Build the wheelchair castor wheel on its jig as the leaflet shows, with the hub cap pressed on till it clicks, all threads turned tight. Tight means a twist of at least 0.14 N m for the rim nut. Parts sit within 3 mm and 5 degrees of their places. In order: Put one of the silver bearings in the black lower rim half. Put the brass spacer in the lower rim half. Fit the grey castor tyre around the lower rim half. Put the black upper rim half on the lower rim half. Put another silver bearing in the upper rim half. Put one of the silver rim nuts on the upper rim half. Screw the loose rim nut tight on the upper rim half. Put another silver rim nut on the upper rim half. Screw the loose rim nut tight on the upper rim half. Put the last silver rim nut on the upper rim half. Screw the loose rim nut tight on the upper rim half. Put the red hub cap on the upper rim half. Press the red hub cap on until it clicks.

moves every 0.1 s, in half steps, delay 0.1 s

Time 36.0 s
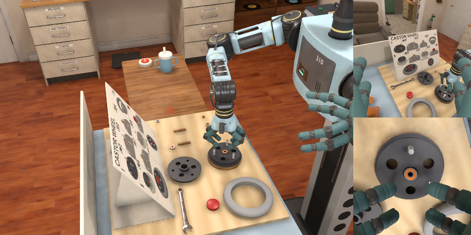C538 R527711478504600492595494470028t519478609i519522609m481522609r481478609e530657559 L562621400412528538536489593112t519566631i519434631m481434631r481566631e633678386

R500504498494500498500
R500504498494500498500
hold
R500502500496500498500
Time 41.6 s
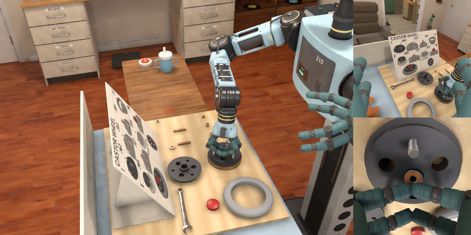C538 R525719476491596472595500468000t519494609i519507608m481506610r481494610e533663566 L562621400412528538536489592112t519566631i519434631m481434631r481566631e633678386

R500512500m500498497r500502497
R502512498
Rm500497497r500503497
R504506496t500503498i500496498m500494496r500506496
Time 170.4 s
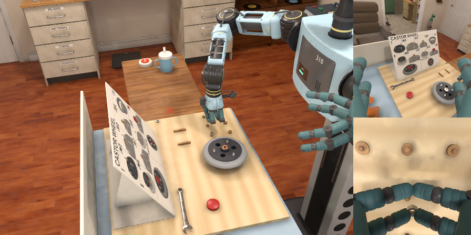C538 R522720525500600500526500404000t519494608i519507609m481510610r481490610e542648597 L562621400412528538536489593112t519566631i519434631m481434631r481566631e633678386

R540468387500438500500e447494404
R542468381500434500500
R542466381498432500500
R542466383498432500500
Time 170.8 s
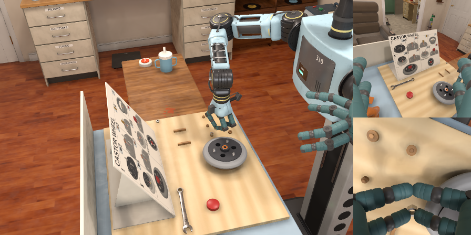C538 R527715507500600501558501418000t519494608i519507609m481510610r481490610e533647582 L562621400412528538536489593112t519566631i519434631m481434631r481566631e633678386

R542468385498434500500
R542472391498438500500
R532488414498452500500
R522504441498468500500
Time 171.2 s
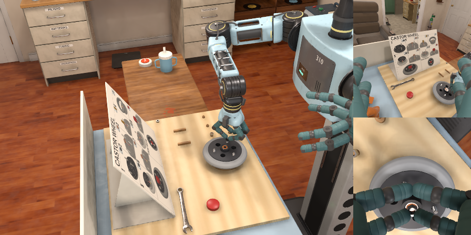C538 R534710486500600501585500447000t519494608i519507609m481510610r481490610e528647562 L562621400412528538536489593112t519566631i519434631m481434631r481566631e633678386

R512510471498482500500
R507506490
hold
hold
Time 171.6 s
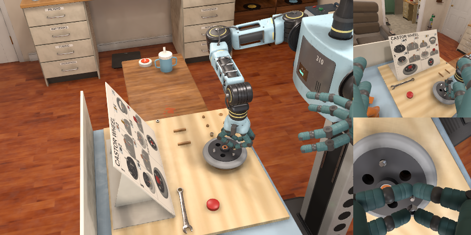C538 R537710478500600501592500461000t519494608i519507609m481510610r481490610e528647554 L562621400412528538536489593112t519566631i519434631m481434631r481566631e633678386

hold
R502514502
R500528502
R500532502
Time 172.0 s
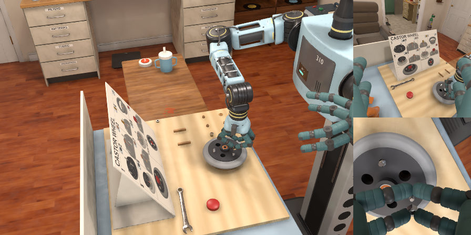C538 R537712478500600500592500461000t519494608i519507609m481510610r481490610e528648554 L562621400412528538536489593112t519566631i519434631m481434631r481566631e633678386

R502524502
R502516502
R502512502
R502508502
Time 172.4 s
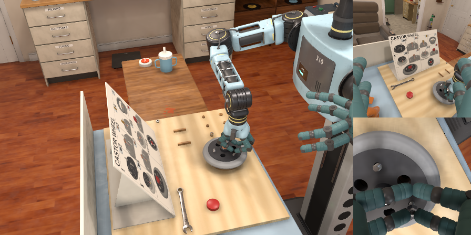C538 R537716478500600500592500461000t519494608i519507609m481510610r481490610e528650554 L562621400412528538536489593112t519566631i519434631m481434631r481566631e633678386

hold
hold
R502500502
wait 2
R506500500500534500500e500500494
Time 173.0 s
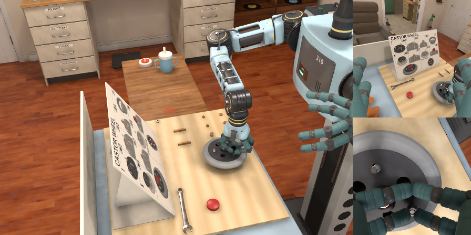C538 R537717478500600500592500461000t519494608i519507609m481510610r481490610e529651554 L562621400412528538536489593112t519566631i519434631m481434631r481566631e633678386

R510500497500570500500
R515500493500594500500
R513500491500600500500
R511500489500602500500e503512484
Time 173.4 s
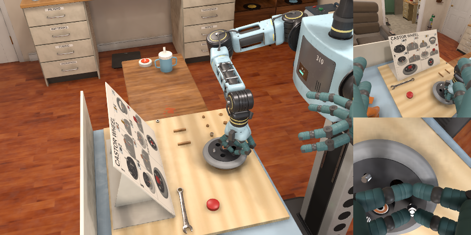C538 R538717477500600500570500428000t519494608i519507609m481509610r481490610e529652552 L562621400412528538536489593112t519566631i519434631m481434631r481566631e633678386

R509500487500602500500
R507500486500602500500
R505500484500602500500
R501500484500604500500
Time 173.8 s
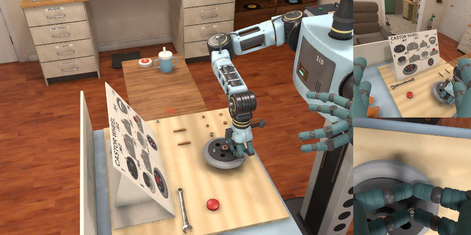C538 R540717475500600500524500403000t519494608i519507609m481509610r481490610e529654550 L562621400412528538536489593112t519566631i519434631m481434631r481566631e633678386

R499500484500604500500
R497500486498602500500e505512486
R495500488498602500500
R493500489498602500500
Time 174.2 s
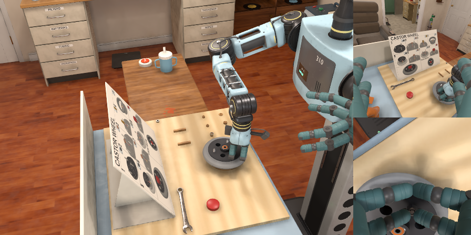C538 R539717472500600501463501407000t519494608i519507609m481509610r481490610e530657548 L562621400412528538536489593112t519566631i519434631m481434631r481566631e633678386

R491500489500602500500
R489500491500602500500
R486500493500602500500
R486500497500604500500e506514496
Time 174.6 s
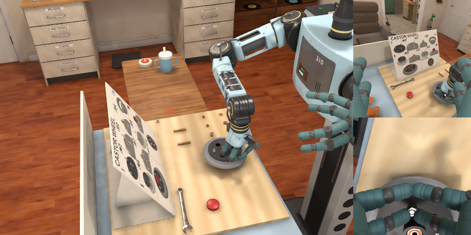C538 R537717470501600500412501452000t519494608i519507609m481509610r481490610e532660546 L562621400412528538536489593112t519566631i519434631m481434631r481566631e633678386

R484500499500604502500e504510498
R484500501500602502500e504510500
R484500505500602502500e506514502
R485500507500602500500e506516504
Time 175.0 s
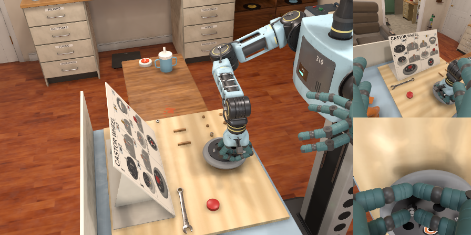C538 R535717469501600500400501505000t519494608i519507609m481509610r481490610e532662546 L562621400412528538536489593112t519566631i519434631m481434631r481566631e633678386

R485500509500602500500e506516506
R487500511500602500500e505516508
R489500513500602502500
R491500515500602502500
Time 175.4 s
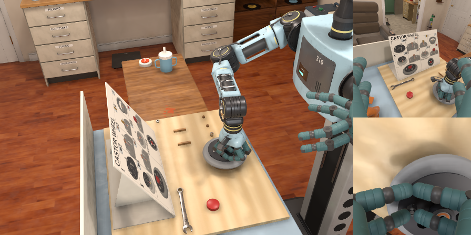C538 R532717470501600500421501562000t519494608i519507609m481509610r481490610e533664547 L562621400412528538536489593112t519566631i519434631m481434631r481566631e633678386

R493500516500598502500
R495500512500568500500
R497500508500536500500
R500500504
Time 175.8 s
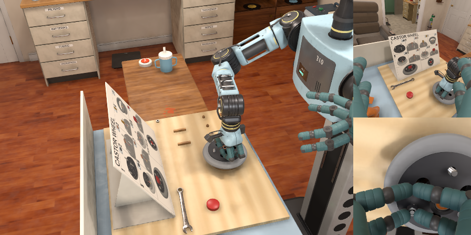C538 R530717472500600500466500594000t519494608i519507609m481509610r481490610e535668549 L562621400412528538536489593112t519566631i519434631m481434631r481566631e633678386

hold
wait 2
R502498502t500500499i500499499m500497498r500503498
R502496502500492500500t500497501i500502500m500500499r500500499
R504492496500456500500t500493500i500506500m500504499r500496499
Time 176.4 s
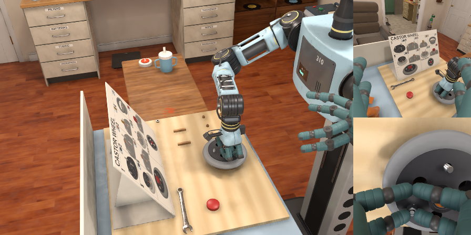C538 R530717473500600500471500596000t519494608i519507609m481509610r481490610e535668549 L562621400412528538536489593112t519566631i519434631m481434631r481566631e633678386

R509488491500414500500t500492500i500507500m500505499r500495499e489474487
R515490487500384500500e489470485
R519494487500370500500e491474487
R519498491498368500500e491474489
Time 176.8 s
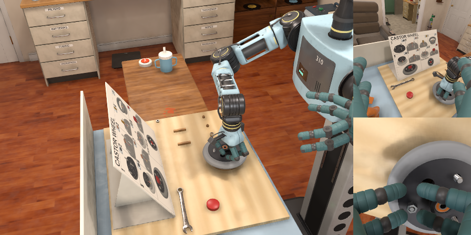C538 R531716471500600500435500576011t519486609i519513609m481513609r481486609e534665547 L562621400412528538536489593112t519566631i519434631m481434631r481566631e633678386

R521498493498368500500
R522498500498368500500
R522498504500366500500
R522498508500366500500
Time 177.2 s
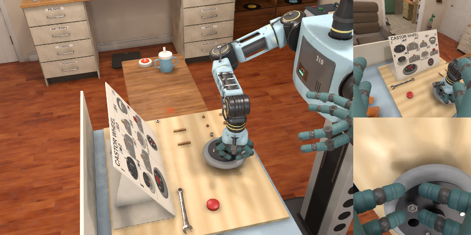C538 R535715469500600500400500508013t519485609i519515609m481514609r481485609e532661546 L562621400412528538536489593112t519566631i519434631m481434631r481566631e633678386

R521500510500366500500
R519500515500368500500e491478507
R515500517500368500500e491476509
R511502521500368498500e491476511
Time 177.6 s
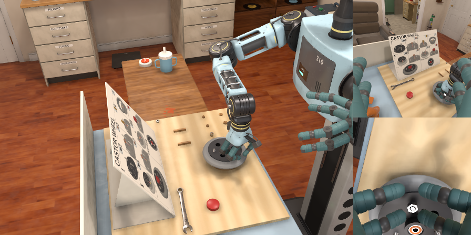C538 R538715471500600500425500433013t519485609i519515609m481514609r481485609e531658547 L562621400412528538536489593112t519566631i519434631m481434631r481566631e633678386

R508504523500368500500
R504506522500368500500
R500508522500374500500
R501506516502410500500
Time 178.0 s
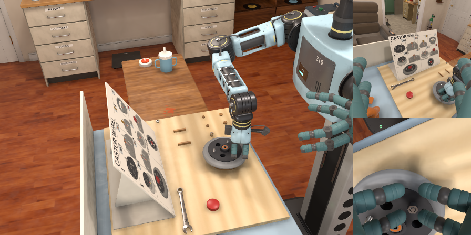C538 R539716474500600500495500400013t519485609i519515609m481514609r481485609e530655550 L562621400412528538536489593112t519566631i519434631m481434631r481566631e633678386

R501504510
R502500504500484500500
hold
hold
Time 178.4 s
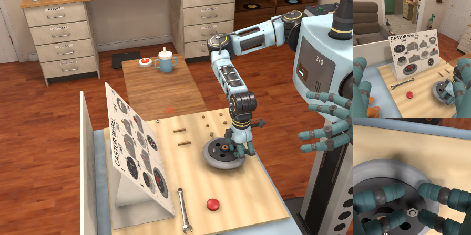C538 R539717476500600500534500406013t519485609i519515609m481514609r481485609e529654551 L562621400412528538536489593112t519566631i519434631m481434631r481566631e633678386

hold
R500500502500504500500t500504500i500495500m500495500r500505500
R500502500500506500500
R502502500500508500500t500504500r500505500
R502500500500508500500t500504500i500495500m500495500r500505500
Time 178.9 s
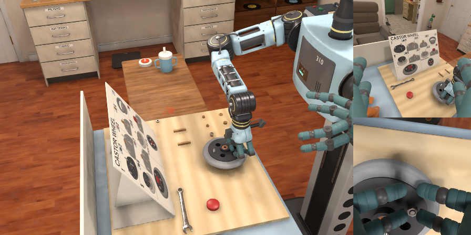C538 R539717476500600500533500405007t519488609i519511609m481511609r481488609e529654551 L562621400412528538536489593112t519566631i519434631m481434631r481566631e633678386

R502500500500512500500t500504500m500501500r500500501
R502500498500520500500t500504500i500495500m500501500r500499500
R502502494500554500500t500504501m500501500
R503502488500588500500t500501499i500498498m500496498r500504498e505512486
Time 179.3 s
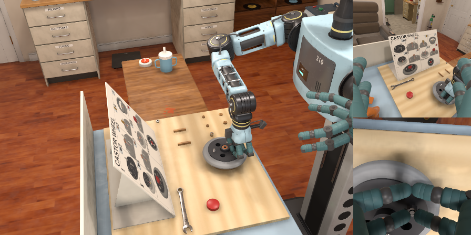C538 R539717475500600500526500403000t519492609i519507609m481510609r481490609e530654550 L562621400412528538536489593112t519566631i519434631m481434631r481566631e633678386

R501500484500614500500t500501498i500497497m500494498r500506498e505512484
R497500482500626500500i500498498m500495499r500505499
R493502483500628500500t500501499
R491502485500630500500t500501500
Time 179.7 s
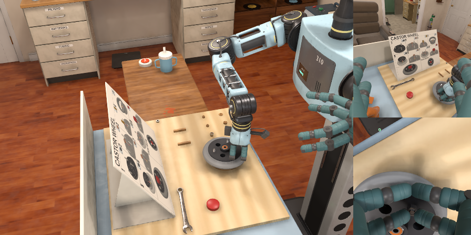C538 R539717472500600501467501406000t519493608i519506608m481510609r481490610e530656548 L562621400412528538536489593112t519566631i519434631m481434631r481566631e633678386

R487502487498630500500
R485502491498630500500
R482502495498628500500e506516496
R482504497500628500500
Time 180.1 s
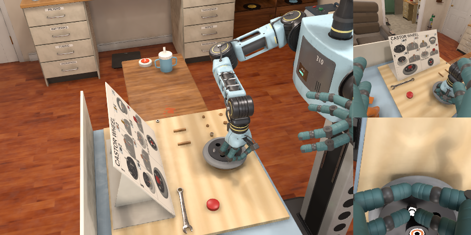C538 R537717470501600500410501456000t519493609i519506608m481510610r481490610e532660546 L562621400412528538536489593112t519566631i519434631m481434631r481566631e633678386

R482504501500630502500
R482504505500630502500
R481502509500630502500
R483502513500628500500e507520511
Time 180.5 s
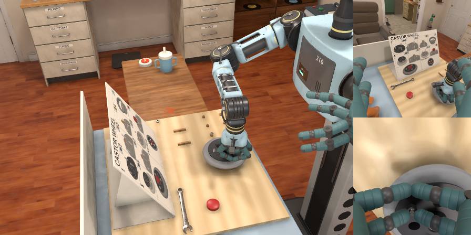C538 R533717470500600500405500531000t519493609i519506608m481510610r481490610e533663546 L562621400412528538536489593112t519566631i519434631m481434631r481566631e633678386

R487502515500630500500
R489502517500622502500
R493502514500586502500
R497502508500546502500
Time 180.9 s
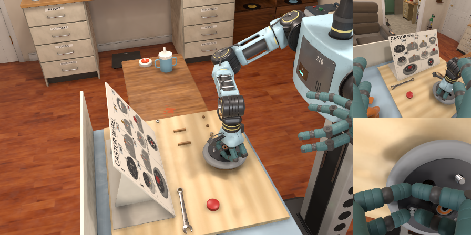C538 R531717472501600500452500588000t519493609i519506608m481510610r481490610e535667548 L562621400412528538536489593112t519566631i519434631m481434631r481566631e633678386

hold
hold
hold
hold
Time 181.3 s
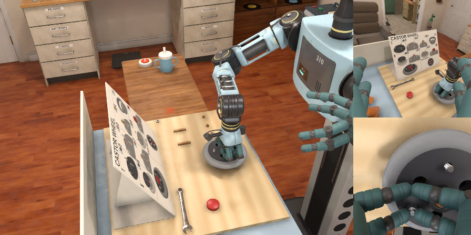C538 R530717473500600500471500596000t519493609i519506608m481510610r481490610e535669549 L562621400412528538536489593112t519566631i519434631m481434631r481566631e633678386

Rt500500499i500499499m500496497r500504497
R500498500500492500500t500497500i500503500m500500498r500500498
R502494494498456500500t500494501i500507501m500503499r500497499
R507488488498412500500t500493500i500508500m500504499r500495499
R513488487498382500500t500495500i500506500m500504500e487468487
R517492489500370502500t500498500i500503500
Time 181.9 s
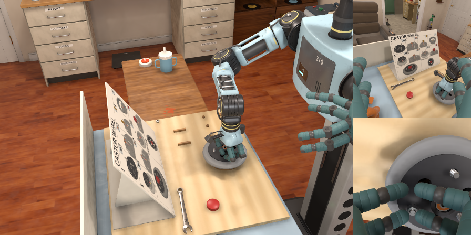C538 R531717471500600500451500587008t519488609i519512609m481512609r481488609e535667548 L562621400412528538536489593112t519566631i519434631m481434631r481566631e633678386

R521496493500368500500r500499500
R522498496500368500500
R522498500500368500500
R522498502500368500500e492478497
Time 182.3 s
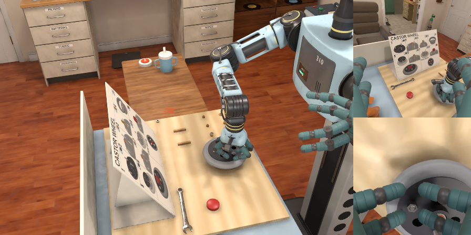C538 R534716469500600500401500517012t519486609i519514609m481514609r481485609e533662546 L562621400412528538536489593112t519566631i519434631m481434631r481566631e633678386

R522500508500368500500e492478501
R519500509500368500500e492478505
R519500515500366498500e491478507
R515498517500366498500
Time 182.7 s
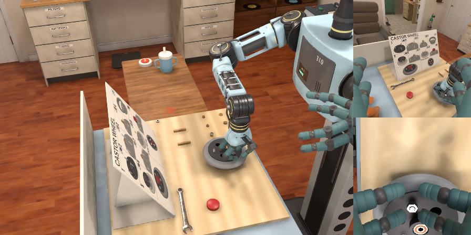C538 R537716470500600500419500442012t519486609i519514609m481515609r481485609e531658547 L562621400412528538536489593112t519566631i519434631m481434631r481566631e633678386

R513500521500368498500
R508504523500368500500
R504508522500368500500
R500510522500374500500
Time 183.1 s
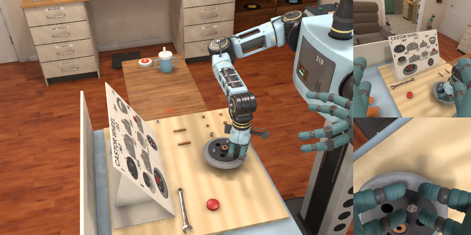C538 R539716473500600500475500403012t519486609i519514609m481515609r481485609e530656549 L562621400412528538536489593112t519566631i519434631m481434631r481566631e633678386

R499506516500410500500
hold
hold
hold
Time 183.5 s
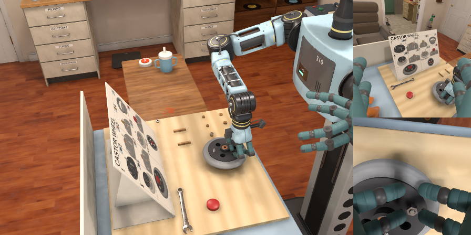C538 R539717475500600500533500406012t519486609i519514609m481515609r481485609e530654551 L562621400412528538536489593112t519566631i519434631m481434631r481566631e633678386

R502500502
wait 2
R502500504500492500500t500505500i500495500m500495500r500505500
R502502504500484500500e498492500
R500502506500480500500t500505500i500495500m500495500r500505500
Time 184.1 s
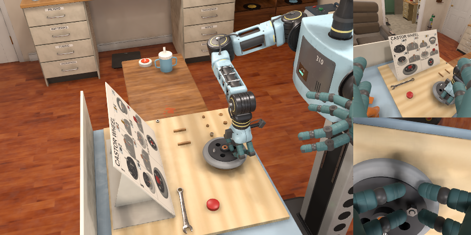C538 R539717475500600500535500406011t519487609i519513609m481514609r481486609e530654551 L562621400412528538536489593112t519566631i519434631m481434631r481566631e633678386

R500500506500480500500t500505500i500495500m500495500r500505500
R500500504500490500500t500505500i500495500m500501500r500499500
R502500500500510500500t500503500i500497500m500499500r500501500
R504502494500552500500t500501499i500498498m500496498r500503498
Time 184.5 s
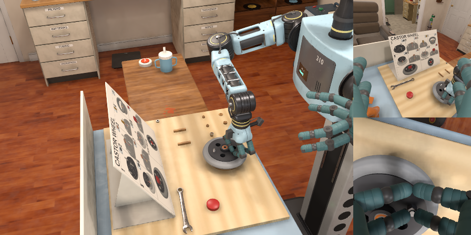C538 R539717476500600500545500411000t519493609i519507609m481510609r481490609e529653551 L562621400412528538536489593112t519566631i519434631m481434631r481566631e633678386

R505500486500594500500i500498498r500504499
R503502482500622500500t500501498
R499502482500634500500e507520482
R495502482498638500500r500504498e507518482
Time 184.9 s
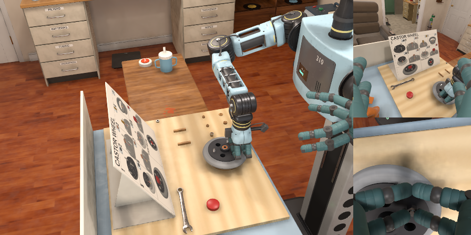C538 R539717474500600501502501400000t519494609i519507609m481510609r481490609e530656549 L562621400412528538536489593112t519566631i519434631m481434631r481566631e633678386

R491502483498638500500
R487502485498638500500
R485502489500638500500
R482502493500638500500
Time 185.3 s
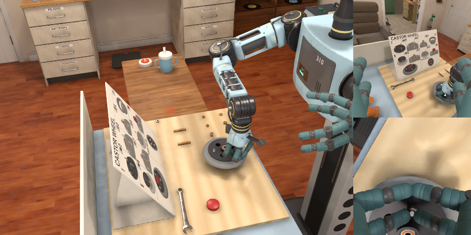C538 R538717470500600500422500438000t519494608i519507609m481510609r481490609e532660546 L562621400412528538536489593112t519566631i519434631m481434631r481566631e633678386

R480502495500638500500e508520497
R480502501498638500500e508518501
R480502505498638502500e508518505
R481502509500638502500e508520507
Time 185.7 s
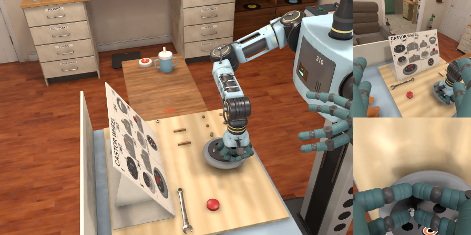C538 R535717469501600500400501504000t519494608i519507609m481510609r481490609e533663546 L562621400412528538536489593112t519566631i519434631m481434631r481566631e633678386

R483502513500638500500
R485502517500638500500
R489502517500630500500
R493502514500594502500
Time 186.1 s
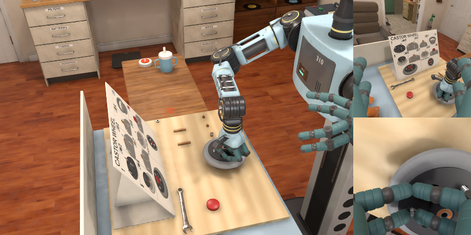C538 R531717471501600500443500582000t519494608i519507609m481510609r481490609e535668548 L562621400412528538536489593112t519566631i519434631m481434631r481566631e633678386

hold
hold
R500502502
hold
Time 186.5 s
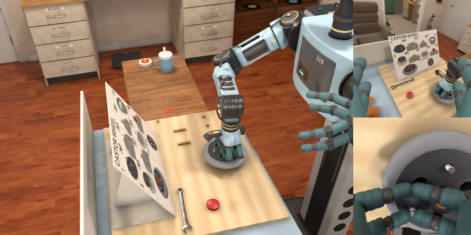C538 R530717473500600500470500596000t519494608i519507609m481510609r481490609e536669549 L562621400412528538536489593112t519566631i519434631m481434631r481566631e633678386

hold
R500500502i500499499m500497498r500503498
R500496500500494500500t500497500i500503500m500500499r500500499
R504492494500456500500t500493501i500506501m500504500r500496500
R509486489500414500500t500492501i500507501m500505500r500495500e489474489
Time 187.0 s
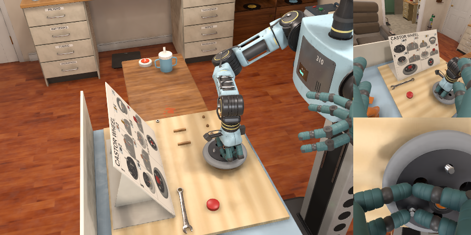C538 R530717472500600500464500593002t519491609i519509609m481510609r481490609e535669548 L562621400412528538536489593112t519566631i519434631m481434631r481566631e633678386

R515488487500384500500e487468487
R517492489498372500500t500498500i500503500e489470489
R519496491498368500500e491476491
R520498495498366500500e493478491
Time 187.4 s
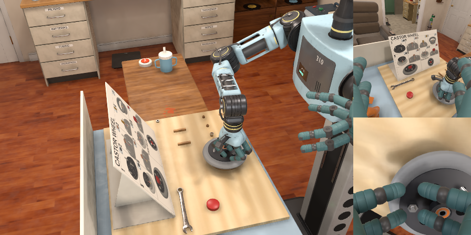C538 R532716470500600500416500554012t519485609i519514609m481514609r481486609e534665547 L562621400412528538536489593112t519566631i519434631m481434631r481566631e633678386

R522500500500366500500e492478493
R522500502500368500500
R522500508500368500500
R521498510500368500500
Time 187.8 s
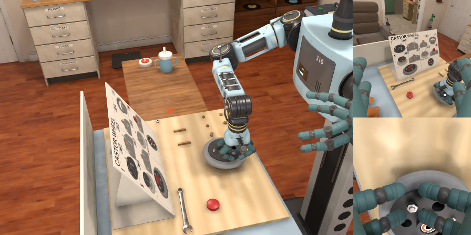C538 R536716469500600500403500478013t519486609i519514609m481515609r481485609e532661546 L562621400412528538536489593112t519566631i519434631m481434631r481566631e633678386

R519498515500368500500
R515500519500368500500e491478509
R511502521500366500500e491478513
R508504523500366498500e491478513
